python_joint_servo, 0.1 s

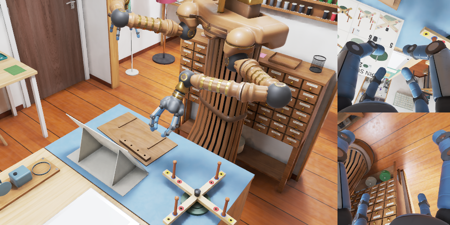R joints 6 103 80 116 74 93 -162, 321 -689 322, 1 0 -100, -78 -63 -1, 195, tips 0 -110 179, 109 0 179, 0 109 179, -109 0 179. L joints 75 97 -91 139 60 -76 64, 615 342 248, 56 10 -82, -83 13 -54, 60, tips 0 40 179, 40 0 179, 0 -40 179, -40 0 178. Torso joints 348. Base. Camera 1245 1352 1204, -45 -68 -58, -85 52 5
right.servo_j([0.098, 1.806, 1.404, 2.032, 1.297, 1.619, -2.834])
right.gripper.move(0.195)
right.move_thumb(0.000, -0.110, 0.179)
right.move_index(0.109, 0.000, 0.179)
right.move_middle(0.000, 0.109, 0.179)
right.move_ring(-0.109, 0.000, 0.179)
left.servo_j([1.317, 1.700, -1.584, 2.424, 1.048, -1.323, 1.109])
left.gripper.move(0.060)
left.move_thumb(0.000, 0.040, 0.179)
left.move_index(0.040, 0.000, 0.179)
left.move_middle(0.000, -0.040, 0.179)
left.move_ring(-0.040, 0.000, 0.178)
torso.move(0.348)
base.move(0.000, 0.000, 0.000)

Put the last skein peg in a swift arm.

finish()
